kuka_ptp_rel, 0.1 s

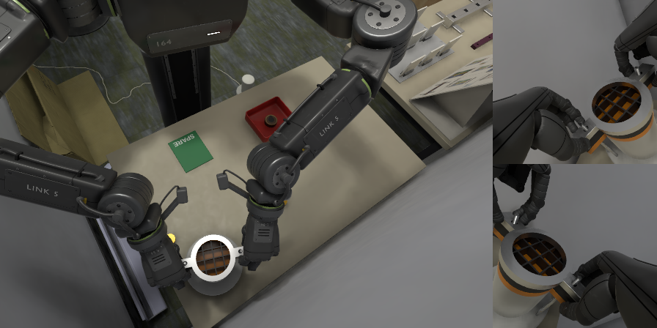R joints 89 51 -104 107 46 -52 75, 577 -174 129, 7 11 -99, 100 3 8, 14, tips 13 23 104, 20 51 106, 5 48 105, -9 36 47, -18 35 43. L joints 101 16 -114 88 61 -42 73, 597 -46 157, 4 -13 -99, -93 35 -9, 15, tips 13 -23 105, 20 -52 106, 5 -49 105, -8 -35 48, -18 -34 44. Torso joints 717. Base. Camera 640 -125 722, -35 24 -90, 38 92 10

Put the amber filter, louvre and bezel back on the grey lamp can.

R: GRIP(16.7)
R: SET_thumb({thumb_x 0.0, thumb_y -1.9, thumb_z 0.3})
R: SET_index({index_x 0.0, index_y 2.3, index_z 0.1})
R: SET_middle({middle_x -0.3, middle_y 2.1, middle_z 0.1})
L: GRIP(17.5)
L: SET_thumb({thumb_x 0.0, thumb_y 1.2, thumb_z 0.6})
L: SET_index({index_x 0.0, index_y -2.5, index_z 0.2})
L: SET_middle({middle_x 0.1, middle_y -2.3, middle_z 0.3})
